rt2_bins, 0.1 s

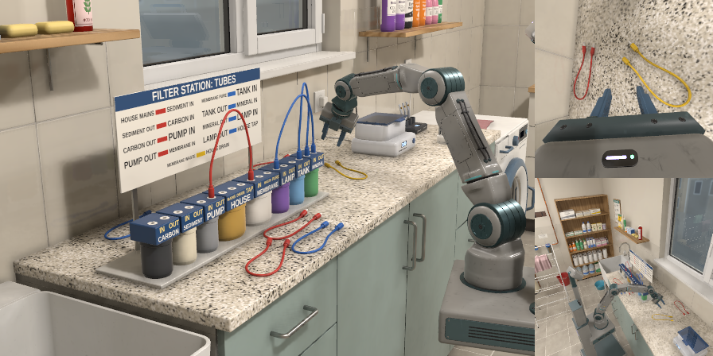R 599 -401 1023, 36 -44 -83, -92 -4 -38, 45. Base. Camera 5 1840 1523, 33 -91 -26, -94 -34 -2

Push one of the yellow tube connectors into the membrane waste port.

0 133 116 121 114 137 146 151 128 128 128
